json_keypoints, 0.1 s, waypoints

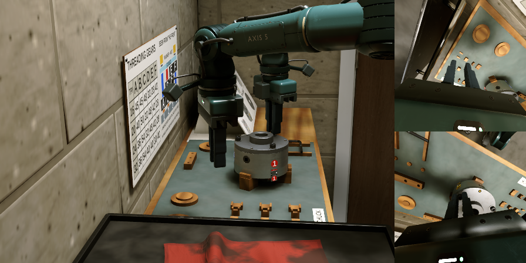R 435 -47 129, 0 -1 -100, -61 79 -1, 11. L 527 280 168, 0 0 -100, 36 -93 0, 21. Base. Camera 406 1196 505, 16 -94 -30, -99 -16 -3
{"right": {"points": [434.4, -46.1, 249.3, 444.0, -59.2, 129.5, 425.3, -34.9, 129.2]}, "left": {"points": [527.2, 279.2, 288.5, 534.4, 260.6, 168.4, 519.8, 298.8, 168.6]}, "base": [0.0, 0.0, 0.000]}

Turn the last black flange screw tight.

{"right": {"points": [434.6, -46.0, 249.0, 437.7, -56.5, 129.0, 431.3, -37.6, 128.9]}, "left": {"points": [527.3, 279.0, 287.8, 534.4, 260.4, 167.7, 519.8, 298.6, 167.9]}, "base": [0.0, -0.2, 0.000]}
